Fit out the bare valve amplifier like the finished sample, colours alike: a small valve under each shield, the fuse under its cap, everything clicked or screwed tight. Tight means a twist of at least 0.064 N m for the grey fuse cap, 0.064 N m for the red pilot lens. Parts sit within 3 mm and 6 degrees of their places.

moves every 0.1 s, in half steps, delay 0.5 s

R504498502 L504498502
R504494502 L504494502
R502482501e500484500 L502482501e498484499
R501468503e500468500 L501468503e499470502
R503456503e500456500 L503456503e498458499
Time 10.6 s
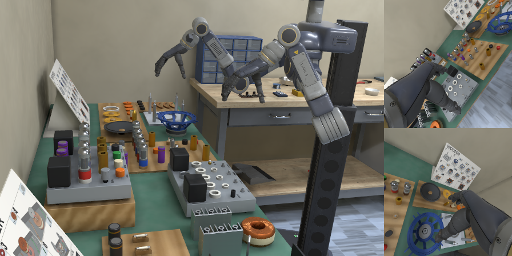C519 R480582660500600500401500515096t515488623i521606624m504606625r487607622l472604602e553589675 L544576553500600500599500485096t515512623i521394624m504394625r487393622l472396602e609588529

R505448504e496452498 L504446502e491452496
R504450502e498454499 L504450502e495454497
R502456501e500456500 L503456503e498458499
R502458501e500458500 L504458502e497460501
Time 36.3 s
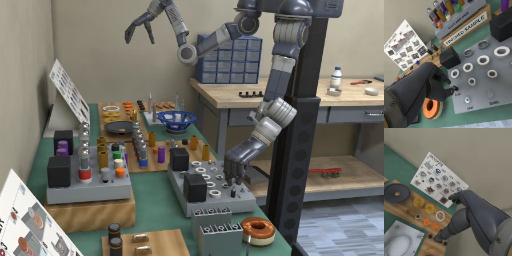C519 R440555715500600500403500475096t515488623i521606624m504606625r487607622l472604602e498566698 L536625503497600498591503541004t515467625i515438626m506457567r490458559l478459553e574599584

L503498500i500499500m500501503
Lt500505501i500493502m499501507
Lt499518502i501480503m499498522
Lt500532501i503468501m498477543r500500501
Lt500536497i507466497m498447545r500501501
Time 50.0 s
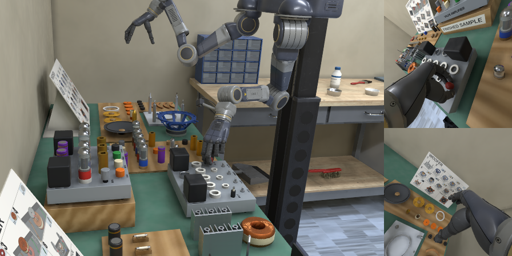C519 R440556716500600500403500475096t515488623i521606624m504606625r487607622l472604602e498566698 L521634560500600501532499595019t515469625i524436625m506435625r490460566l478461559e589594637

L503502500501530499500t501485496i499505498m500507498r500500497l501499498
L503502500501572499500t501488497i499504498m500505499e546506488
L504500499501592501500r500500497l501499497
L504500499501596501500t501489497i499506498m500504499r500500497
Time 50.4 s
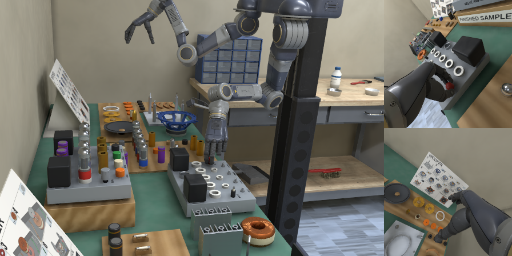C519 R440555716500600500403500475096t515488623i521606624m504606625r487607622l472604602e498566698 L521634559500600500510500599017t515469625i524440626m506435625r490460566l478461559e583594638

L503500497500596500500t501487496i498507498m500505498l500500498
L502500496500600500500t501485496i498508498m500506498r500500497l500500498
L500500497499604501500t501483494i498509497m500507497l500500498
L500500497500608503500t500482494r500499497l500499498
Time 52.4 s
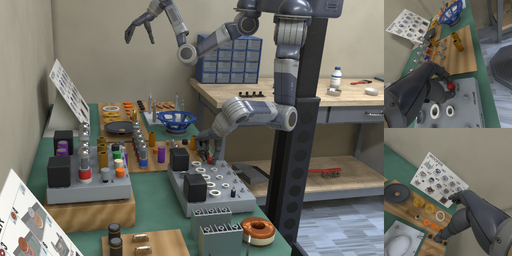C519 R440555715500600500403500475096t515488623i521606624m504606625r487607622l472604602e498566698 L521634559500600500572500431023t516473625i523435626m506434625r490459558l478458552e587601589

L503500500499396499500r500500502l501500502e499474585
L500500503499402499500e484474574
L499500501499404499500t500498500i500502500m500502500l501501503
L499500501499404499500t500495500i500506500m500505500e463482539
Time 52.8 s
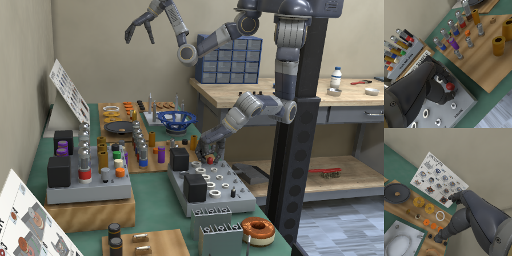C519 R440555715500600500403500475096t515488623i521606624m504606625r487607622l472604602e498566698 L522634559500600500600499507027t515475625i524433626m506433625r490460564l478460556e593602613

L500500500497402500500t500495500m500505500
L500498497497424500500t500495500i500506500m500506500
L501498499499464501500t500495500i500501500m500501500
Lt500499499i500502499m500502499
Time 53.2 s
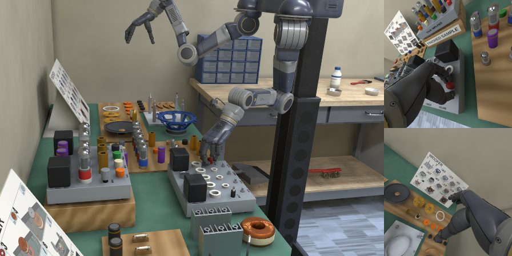C519 R440555716500600500403500475096t515488623i521606624m504606625r487607622l472604602e498566698 L522634559500600501566499575026t515474624i524433626m506433625r490460566l479460558e593596632

L504498499500500500500t501493498i499504499m500504498r500500499l500500499
Lt502487496i499507498m499508497r500500497l500500497
Lt502483494i499509497m499509496
Lt501489497i499505498m500505498r500500497l501500497
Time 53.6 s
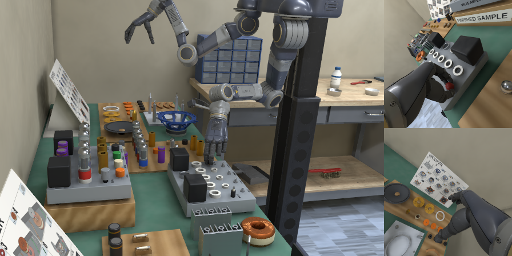C519 R440556716500600500403500475096t515488623i521606624m504606625r487607622l472604602e498566698 L521634559500600500511500599016t515469625i524439626m506438626r490460566l479461560e583593639

Lr500500497l501499497
L504498499t501489497
Lr500500497l500500498
Lr499500497l500500498
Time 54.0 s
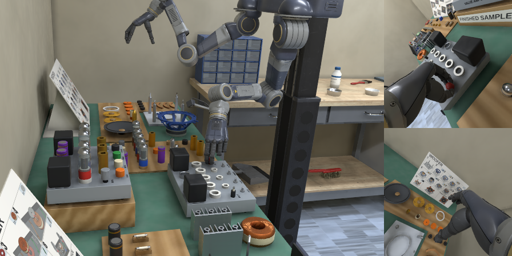C519 R440555716500600500403500475096t515488623i521606624m504606625r487607622l472604602e498566698 L521634559500600500510500599013t515468624i524440625m506439625r491460564l479461558e582593639

hold
Lr500499498l500499498
L504498499500506500500
L504500499500542500500
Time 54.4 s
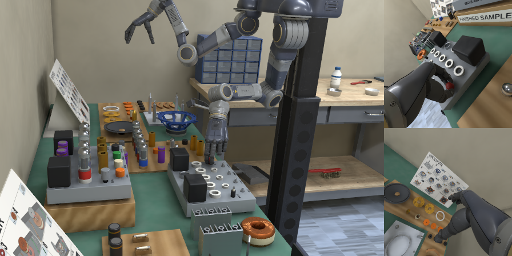C519 R440555716500600500403500475096t515488623i521606624m504606625r487607622l472604602e498566698 L521634559500600500510500599013t515468624i524440625m507439625r491460561l479460555e583593639

L504502499501580499500r499499499l500499499e549512483
L504500499500596500500t500487496i499506498m499505498
L504500499501600501500t500486495i499508497m499506497
L503500497500602500500t500485495i498509497m499507497r500499499l500499499
L503498497500604500500i498509497e500526432
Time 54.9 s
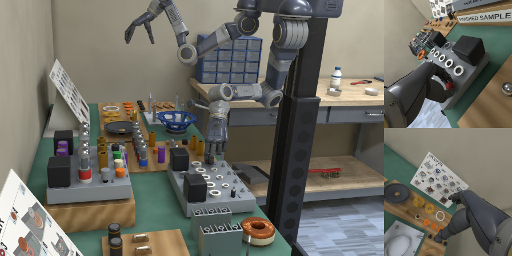C519 R440556716500600500403500475096t515488623i521606624m504606625r487607622l472604602e498566698 L521634559500600500512500599013t515468624i524440625m507439625r490459558l479460552e583593639

L501498499501606501500m500507497r500498499
L501498499501608501500
L501498499501610501500
L501498499501610501500
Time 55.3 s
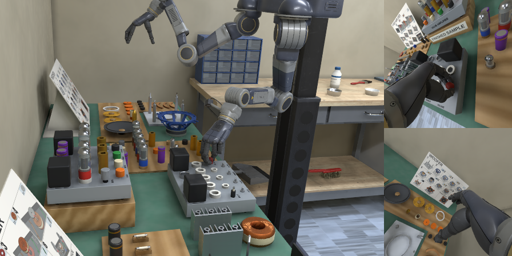C519 R440555716500600500403500475096t515488623i521606624m504606625r487607622l472604602e498566698 L522634560501600500571499571013t516467624i524439625m506439625r490459557l478459551e593596632

L501498499501610501500
L501498499501612501500e478488374
L501498499501612501500t500492498i499504499m500503499
L503498500501610499500t500499500i500499500m500499500
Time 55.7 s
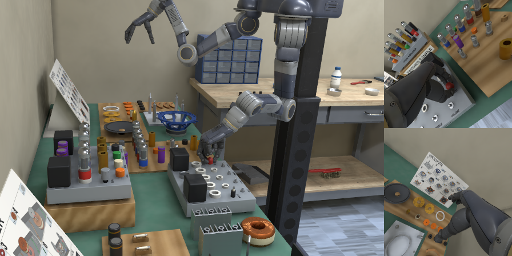C519 R440555716500600500403500475096t515488623i521606624m504606625r487607622l472604602e498566698 L522634559501600500600499499013t516467624i523440625m506439625r490457556l478458551e592602615

L501498501501560499500t500502500i500499500m500498500
L501498501500472500500t500503500i500498500m500497500
L503500503500412500500t499504500i500497500m500497500
L504498502500392500500i500497500m500497500
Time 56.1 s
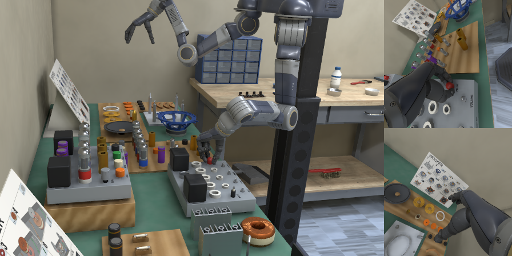C519 R440555715500600500403500475096t515488623i521606624m504606625r487607622l472604602e498566698 L522634559500600499566500425013t516467624i523440625m506440625r490457556l478458550e588602589

L504498502500390500500i500497500m500498500r500501501l500500501
L501500501500392500500t499502500m500498500r500502503l500502504
L500500500500392500500r500503505l501503504
L500500500499392501500i500499500r500501506l500501503
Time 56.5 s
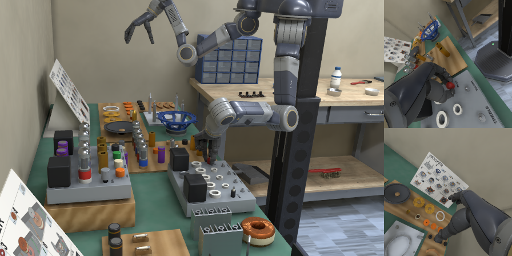C519 R440556715500600500403500475096t515488623i521606624m504606625r487607622l472604602e498566698 L521634559500600500536499407017t517469624i524437626m506437625r490457556l478458550e585599579

L501500501497394500500r500501504l501502503e515478608
L503500503499396499500l501502503
L501500501500396500500r500500502l501501503e490470584
L499500501500400500500r500500502e471468575
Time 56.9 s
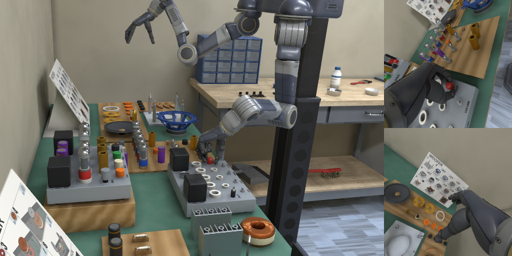C519 R440555716500600500403500475096t515488623i521606624m504606625r487607622l472604602e498566698 L522634559500600500593500464023t516472624i524434625m506434625r490458557l478458552e590603603

L499500501499402499500t500495500i500505500m500505500r500500503l500499502
L499500501499400499500e440474549
L499498499497406500500t500495500i500506500
L500496497497444500500t500496500i500501500m501505500
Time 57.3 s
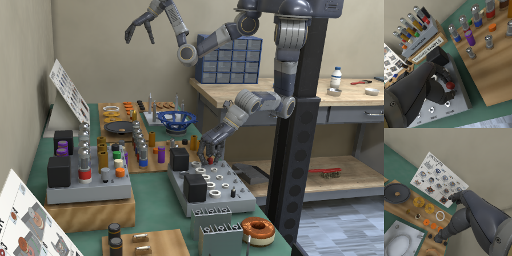C519 R440555716500600500403500475096t515488623i521606624m504606625r487607622l472604602e498566698 L522634559501600501590499544025t515473624i524433625m506433625r490460563l479462556e594599626

Lt500501500
L504500499500498500500t500499500i500501500m500501500
Lt501492498i500505499m499502498r500500499
Lt501485496i499508498m499505497r500500497l501500498
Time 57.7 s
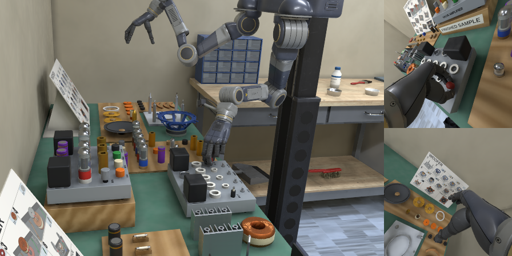C519 R440556716500600500403500475096t515488623i521606624m504606625r487607622l472604602e498566698 L522634560500600501534499594019t515470624i524436626m506437625r490460566l479461559e584592641

Lt501484495i499508498m500506497
L501500499t501487496i499506498m500505498r500500497l501500497
L503502500500528500500r500500497
L503502500501570499500r500500497l501500497
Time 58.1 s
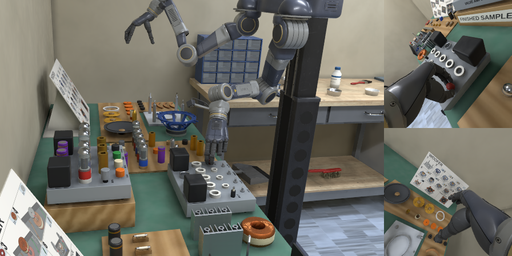C519 R440555716500600500403500475096t515488623i521606624m504606625r487607622l472604602e498566698 L522634559500600500510500600017t515470625i524438626m507439626r490460566l479461559e578590643

L504502499503596500500t502487496i499507498m500506498r500500497
L503502497501600501500r500500497l500500498e552526450
L501500499500600500500t501485495i498509497m500507497l500500498
L500500500500602500500t500483495i498510497r500499497l500499498
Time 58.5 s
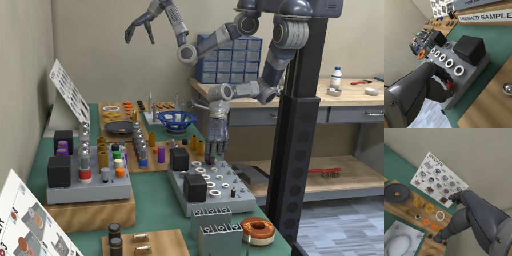C519 R440556716500600500403500475096t515488623i521606624m504606625r487607622l472604602e498566698 L522634559500600500510500600013t515468624i524440626m506440625r490460563l479461557e578590643

L500500500501606501500
L501500501501608501500l500499499
L503500500501610501500t501483494i498508497r499499499l500499499
L503500500501610501500
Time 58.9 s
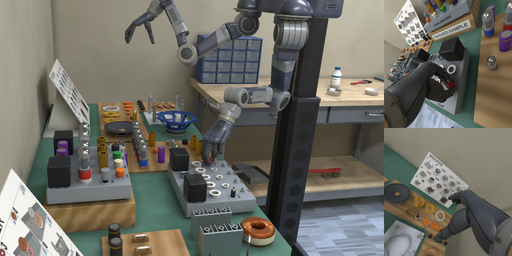C519 R440555716500600500403500475096t515488623i521606624m504606625r487607622l472604602e498566698 L522634559500600500567499575013t516467624i525439626m506440625r490460560l479461554e591595635

L503500500501610499500e485502373
L503500500501610499500r500498499l500499499
L503500500501610499500t501488496i499506498m500504498r500499499l500499500
L504500502501608499500t500498500i500502500m500501500r500501500l500500501
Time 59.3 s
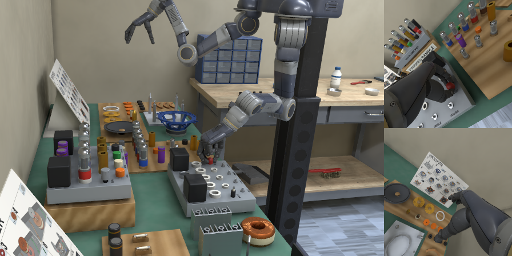C519 R440555715500600500403500475096t515488623i521606624m504606625r487607622l472604602e498566698 L522634559500600499600500505012t515468625i524440625m506440625r490459557l479460552e592601616

L504500502501580499500t500501500i500499500m500499500r500501501l500501501
L504500502500498500500t499502500i500498500m500498500
L504500502500424500500t499503500i500497500m500496500
L504500502500396500500t500505500i500495500m500495500r500500501
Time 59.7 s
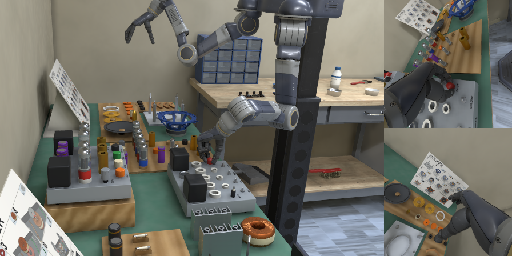C519 R440555715500600500403500475096t515488623i521606624m504606625r487607622l472604602e498566698 L522634559500600500570500429012t515467624i524440625m506440625r490458556l478459551e589602590

L504500502499392499500r500500503l501502503
L503500500499390499500t500502500i499497500m500497500r500501503l501501506
L500500500500390500500l501501505
L500500500500392500500r500501505
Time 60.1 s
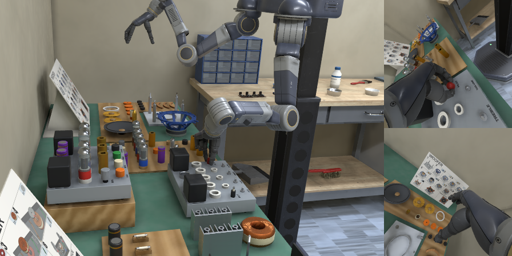C519 R440556715500600500403500475096t515488623i521606624m504606625r487607622l472604602e498566698 L521634559500600500531500405016t516470625i524438626m506439625r490459557l478459552e585599577

L501500501500392500500l500500502e510480612
L504500502499394499500r500500504
L501498501499396499500l500500502e500472584
L500500503497400500500r500500502
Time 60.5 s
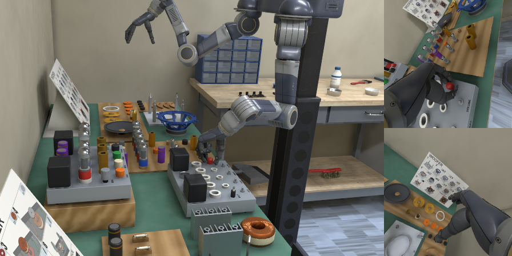C519 R440555715500600500403500475096t515488623i521606624m504606625r487607622l472604602e498566698 L522634559500600500591500458026t515474625i524433626m507434625r490459560l479461555e590603602

L500500500497402500500t500496500i500505500m500503501e472476555
L499500501499400499500t500494500i500506500m500504501
L497500500499400499500t500494500i500506500m500505500e433480531
L500498497497432500500t500495500i500501500m500506500
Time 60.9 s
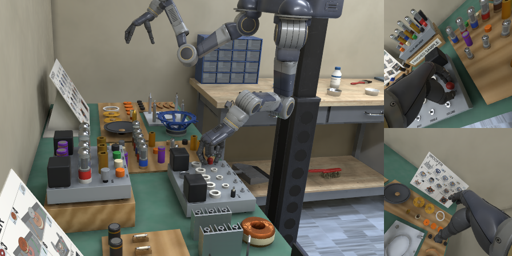C519 R440555716500600500403500475096t515488623i521606624m504606625r487607622l472604602e498566698 L522634559501600501592499539026t515474625i523433626m507433625r490460564l478461558e593599626

L502496496499474501500m500506500
Lt501496499i500504499m500501499
L504500499500500500500t502489496i499507498m500503497r500499498l501500498
Lr500500497
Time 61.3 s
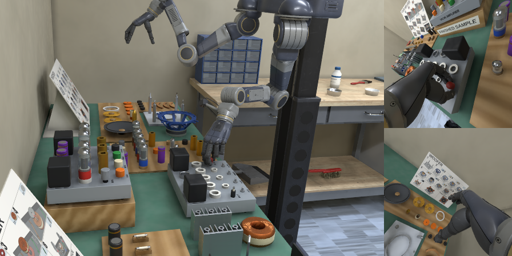C519 R440555716500600500403500475096t515488623i521606624m504606625r487607622l472604602e498566698 L522634559500600501539499592020t515471625i524436626m506435626r490460566l478461560e587593639

L501500499500502500500t501488496r500500497l501500497
L503500500500536500500t501486496i499506498m499504499r500500497
L504500502500578500500t502486496r500500497l501500497
L504500499500598500500i499507498m499505498r500500497e558522463
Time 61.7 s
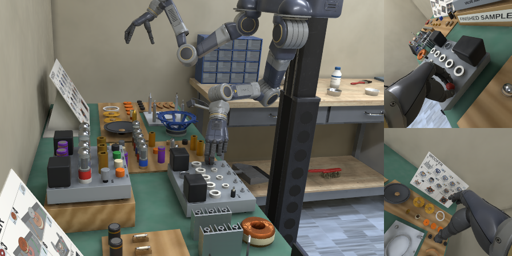C519 R440556716500600500403500475096t515488623i521606624m504606625r487607622l472604602e498566698 L522634559500600500510500600016t514470625i524438626m507439626r490460566l478461560e580591641

L503500497500600500500t501486495i499509497m500506497r500500497l500500498
L501500499500600500500t501484495i498510497m500507497r500500497l500500498
L501500499501602501500m500506498l500500498e505526428
L501498499501606501500i498510497r500499498l500499498
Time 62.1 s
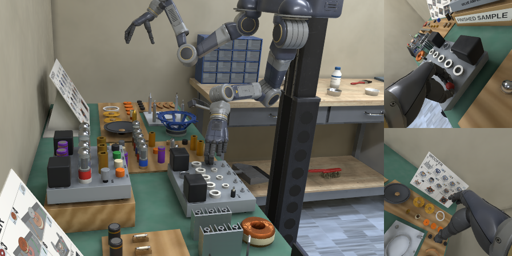C519 R440556716500600500403500475096t515488623i521606624m504606625r487607622l472604602e498566698 L522634559500600500521500598014t515468624i523440625m506439625r490460563l479461557e583592640

L501498499500608500500t500483494
L501500499501610499500
L503500500503610500500r499499499l500499499
L503498500503610500500
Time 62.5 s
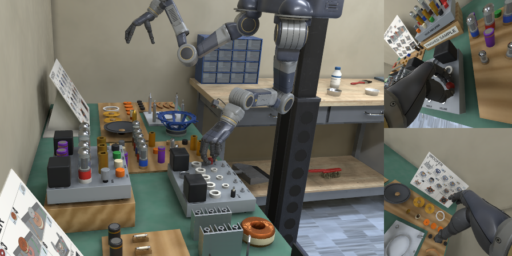C519 R440555716500600500403500475096t515488623i521606624m504606625r487607622l472604602e498566698 L522634559501600500582500557013t516467624i524439625m506439624r490460559l479461554e594597630

L503498500501610499500e481488374
L503500500501610499500t500490497i499505498m500503499
L504500502501610499500t500499500i500501500m500500499
L504498502499568499500t500501500i500499500m500499500r501500500
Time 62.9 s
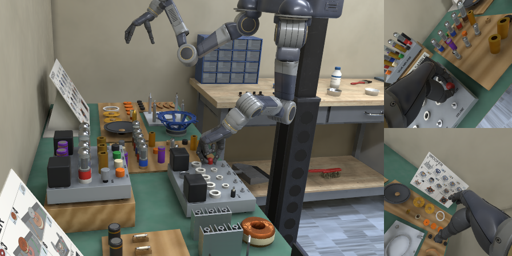C519 R440555715500600500403500475096t515488623i521606624m504606625r487607622l472604602e498566698 L522634559500600499598500480013t516468624i524440626m506440625r491459557l479460552e591602609

L504500502500480497500t499502500i500498500m500497500
L507502502500416497500t499503499i500497499m500496500
L507500502500394500500t500505499i500494499m500495500r500501502l500501501
L504498502500390500500t500504500r499501504l500501503
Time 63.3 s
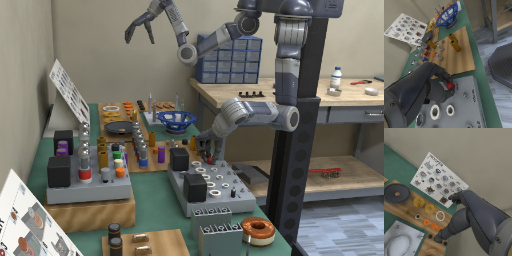C519 R440555715500600500403500475096t515488623i521606624m504606625r487607622l472604602e498566698 L521634559499600500551500414013t516468624i524439626m506440625r490459557l478459551e587600583

L501500501500390500500t500502500i500497500m500497500
L500502500500392500500m500498501r500500506l501501506
L503500500499392499500
L503500500499392499500i500501500r500500504e512478608
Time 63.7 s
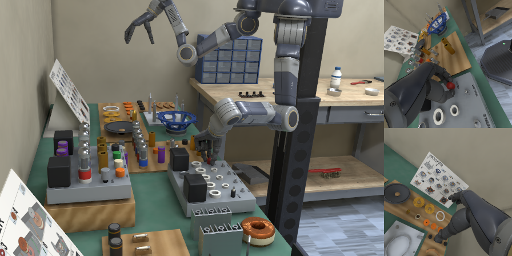C519 R440555715500600500403500475096t515488623i521606624m504606625r487607622l472604602e498566698 L521634559500600500552500415019t516471624i524437626m506437625r491459557l478459551e586600584

L501500501500396500500l500500502
L501500501500398500500r500500501e495472583
L500500503499400499500r500500501
L499500501499400499500t499497500i500504500m500506499e465474556
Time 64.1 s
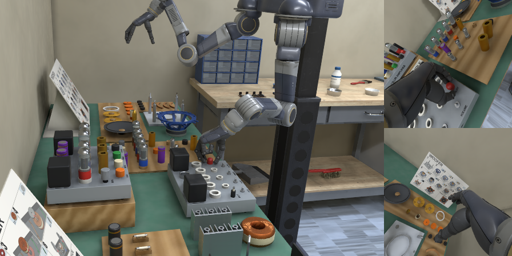C519 R440555715500600500403500475096t515488623i521606624m504606625r487607622l472604602e498566698 L522634559500600500598500482027t516474624i524432625m506433625r490460561l478460555e591602609

L499502501499400499500
L497500500497406500500t500497501i500504501m500505500e430478533
L499498499497440500500t500497500i500504500m500504500
Lt500496500i500505500m500504500
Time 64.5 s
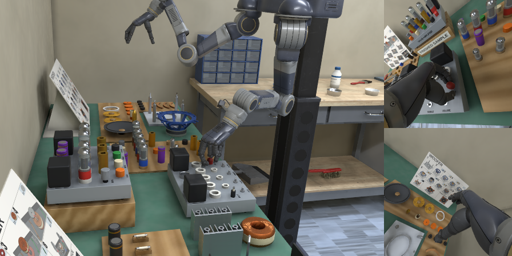C519 R440555716500600500403500475096t515488623i521606624m504606625r487607622l472604602e498566698 L522634559500600501581499559026t516474624i524433625m506432626r490460565l479461559e593597631

L504498499t500495500i500506500m500499500
L504500499500500500500t500501500i500505500
Lt500496499i499502499m500503499
L503500500t501489497i498504498m500507498r500500498l500500498
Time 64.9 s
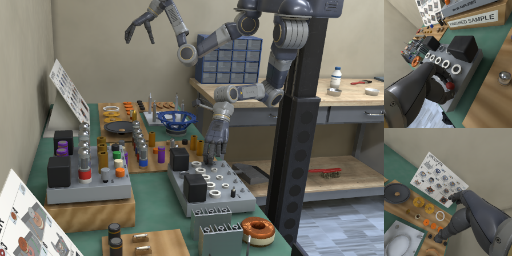C519 R440556716500600500403500475096t515488623i521606624m504606625r487607622l472604602e498566698 L522635559500600501519499598019t515471624i524437625m506438625r490460566l479461559e582591641

L503500500500508500500t501491497i499503498m500505498r500500497l501500497
L504502502503544500500t501491497i499504498
L506502500503584500500t501489497i499506498m500505498r500500497l501499497
L503500500500600500500t500489497i498508498m500506498r500500497
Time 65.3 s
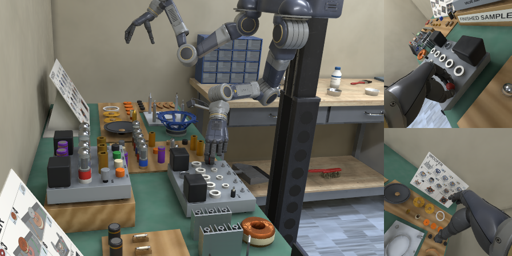C519 R440555716500600500403500475096t515488623i521606624m504606625r487607622l472604602e498566698 L522634559500600500510500600016t515470625i525441626m506438625r490460566l479461559e579591642

L503500500500600500500t499487496i498509497m500507497l500500498e539524451
L503500500501600501500t499486496i498510497m500508497r500500497l500500498
L501500499501602501500t499485495i498510496l500500498
L503500500500606500500r500499497l500499498
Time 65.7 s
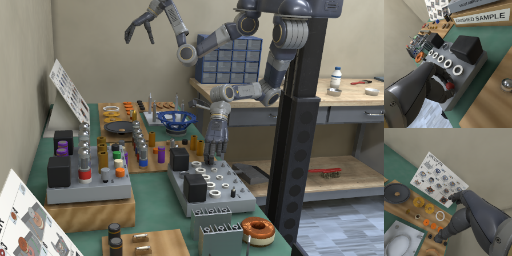C519 R440556716500600500403500475096t515488623i521606624m504606625r487607622l472604602e498566698 L522634559500600501524499597013t516468624i524440625m506440625r490460563l479461557e583592641

L503498500501608501500l500499498
L503498500501610501500
L503500500500610500500i499508497r499499499l500499499
L504498499501610499500e482496370
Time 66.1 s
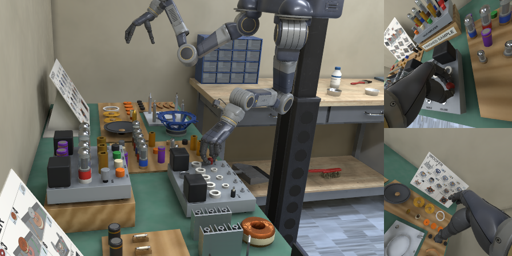C519 R440555716500600500403500475096t515488623i521606624m504606625r487607622l472604602e498566698 L522634559501600500584499554013t516468624i524440626m506440625r490460560l479460554e593597630

L504498499501610499500t500485495
L504500499501610499500t500492498i499504499m500503499
L503498500501608499500t500501500i499500500m500500499r501500500
L504498499501550499500t500502500i499498500m500498500
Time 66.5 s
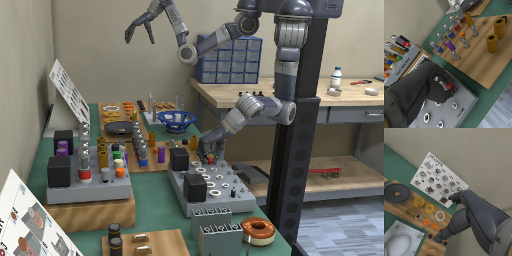C519 R440555715500600500403500475096t515488623i521606624m504606625r487607622l472604602e498566698 L521634559500600499597500476013t515468624i523441625m506441625r491459557l479459552e591603608

L504500499500462497500t499503500i500497500m500497500
L506500500500408497500t499504500i500497500m500496500
L506500503500392500500
L504500502500390500500t500501500i500497500m500496500r500501501l500501501
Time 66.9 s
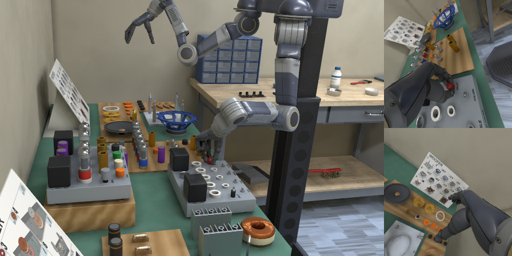C519 R440555715500600500403500475096t515488623i521606624m504606625r487607622l472604602e498566698 L521634559499600499547500412013t516468624i524441625m506441625r490459557l478458551e586600582

L503500500500392500500r499501504
L501500501499392499500t499500500i500498500l500502505
L501500501499392499500m500499500r499500506l500501504e514484617
L501500501500394500500t500501500i500499500
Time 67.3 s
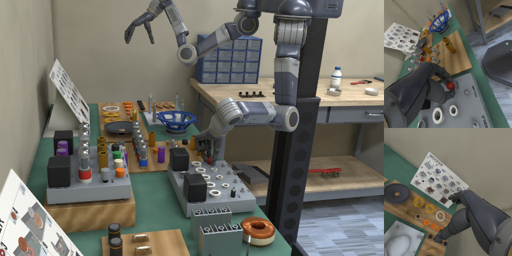C519 R440555715500600500403500475096t515488623i521606624m504606625r487607622l472604602e498566698 L521634559500600500556500417020t516472624i524437625m506437625r491459557l478458551e587601585

L501500501500394500500r500500504l501500502
L501500501499398499500e501474575
L500500503499400499500r500500502l500500502
L499500501499402499500t500496500i500506500m500504500l500500503e467480547
